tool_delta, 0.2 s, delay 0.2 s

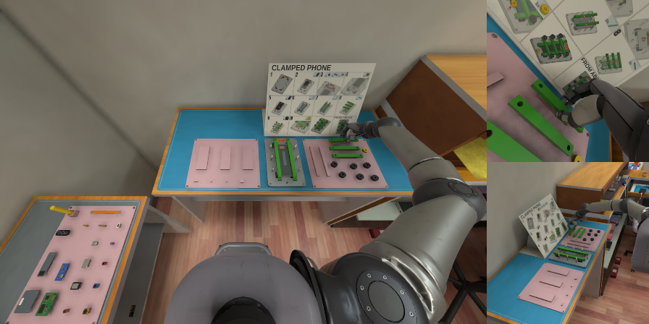R 454 575 466, 0 100 0, 0 0 100, 11, tips 12 26 104, 20 50 106, 5 50 105, -8 34 52. Base. Head 0 59. Camera 606, 0 86 52, 100 0 0

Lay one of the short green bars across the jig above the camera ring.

R501500497500500500489t502516495i498491497m500494497r500500496 B500500500
